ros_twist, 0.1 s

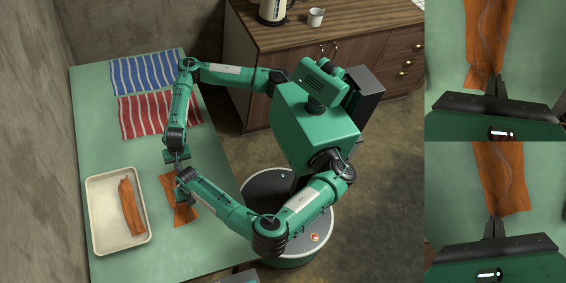R 583 -96 842, 1 2 -100, 100 -1 1, 3. L 581 87 846, -1 -5 -100, -100 0 1, 3. Base. Camera 721 729 2139, -20 -56 -80, -95 31 2

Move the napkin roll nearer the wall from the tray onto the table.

right_twist: {linear: {x: -0.071, y: -0.002, z: -0.026}, angular: {x: 0.00, y: 0.00, z: 0.00}}
right_gripper: {position: 0.001}
left_twist: {linear: {x: -0.067, y: -0.007, z: -0.035}, angular: {x: 0.00, y: 0.00, z: 0.00}}
left_gripper: {position: 0.001}
cmd_vel: {linear: {x: 0.000, y: 0.000}, angular: {z: 0.00}}
